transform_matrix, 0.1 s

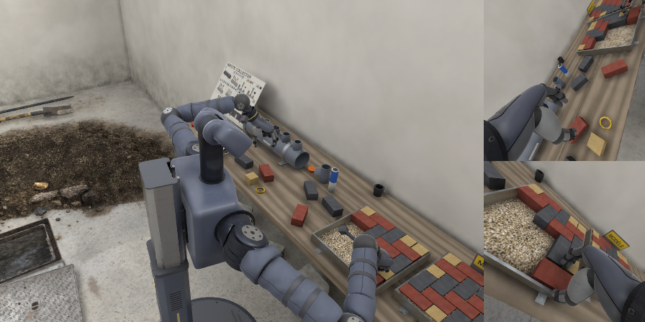R 531 -260 848, 0 0 -100, 98 20 0, 54, tips 15 12 125, 24 81 125, 6 81 126, -10 42 57, -22 41 52. L 409 380 1008, 0 0 -100, -90 43 0, 54, tips 15 -12 125, 24 -81 126, 6 -81 126, -10 -40 66, -21 -39 59. Base. Camera -215 -871 1875, 32 76 -56, 93 -37 2
right matrix: -0.204 0.979 0.002 0.531 0.979 0.204 -0.003 -0.260 -0.003 0.002 -1.000 0.848; gripper: 0.054; thumb: 0.015 0.012 0.125; index: 0.024 0.081 0.125; middle: 0.006 0.081 0.126; ring: -0.010 0.042 0.057; little: -0.022 0.041 0.052
left matrix: -0.430 -0.903 0.004 0.409 -0.903 0.430 -0.002 0.380 0.000 -0.004 -1.000 1.008; gripper: 0.054; thumb: 0.015 -0.012 0.125; index: 0.024 -0.081 0.126; middle: 0.006 -0.081 0.126; ring: -0.010 -0.040 0.066; little: -0.021 -0.039 0.059
base: 0.000 0.000 0.000

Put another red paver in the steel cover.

right matrix: -0.204 0.979 0.002 0.530 0.979 0.204 -0.003 -0.261 -0.004 0.001 -1.000 0.848; gripper: 0.055; thumb: 0.015 0.011 0.125; index: 0.024 0.082 0.125; middle: 0.006 0.082 0.126; ring: -0.010 0.040 0.063; little: -0.021 0.039 0.057
left matrix: -0.430 -0.903 0.004 0.409 -0.903 0.430 -0.002 0.381 0.000 -0.004 -1.000 1.008; gripper: 0.059; thumb: 0.015 -0.008 0.125; index: 0.024 -0.085 0.126; middle: 0.006 -0.086 0.126
